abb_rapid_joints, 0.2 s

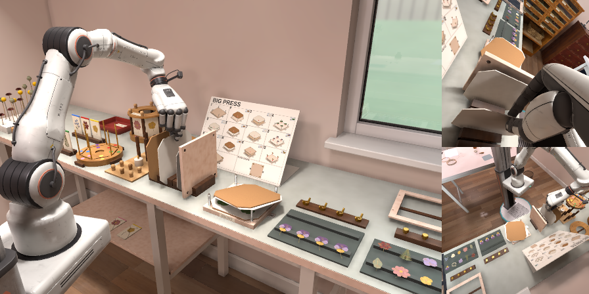R joints 5 28 82 -65 113 88, 590 -156 191, -3 7 -100, -60 -80 -4, 0, tips 18 53 177, 24 73 176, 9 64 89, -14 61 80, -31 59 73. Torso joints 477. Base. Camera -538 -658 664, 88 25 -39, 27 -96 -2
MoveAbsJ [5.2,28.2,81.5,-64.7,113.3,87.6], vmax, fine, tool0;
g_MoveTo 0.0;
Set_thumb [18.2,53.1,177.2];
Set_index [23.8,73.2,176.4];
Set_middle [9.0,64.4,89.2];
Set_ring [-14.1,60.5,79.9];
Set_little [-31.0,59.0,72.6];
Set_torso [477.4];
Set_base [0.0,0.0,0.0];

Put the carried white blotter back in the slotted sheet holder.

Set_thumb [19.2,50.9,177.2];
Set_index [23.9,76.4,176.4];
Set_middle [9.0,64.4,89.1];
Set_ring [-14.3,60.8,79.5];
Set_little [-30.4,59.0,72.6];
